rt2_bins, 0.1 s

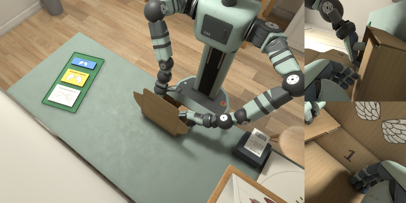R 546 -45 866, 5 21 -98, 100 -7 4, 48, tips 9 8 104, 18 68 105, 4 68 105, -10 68 102. L 547 93 919, 44 -40 -81, 4 90 -42, 58, tips 13 -5 105, 17 -76 105, 3 -74 105, -10 -75 102. Base. Camera 952 234 1878, -38 -30 -88, -58 82 -3

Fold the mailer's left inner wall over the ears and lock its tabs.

0 128 128 128 128 128 128 103 128 128 128 128 128 128 128 128 128 128 128 128 128 128 128 128 128 128 73 128 128 128 128 128 128 128 128 128 128 128 128 128 128 128
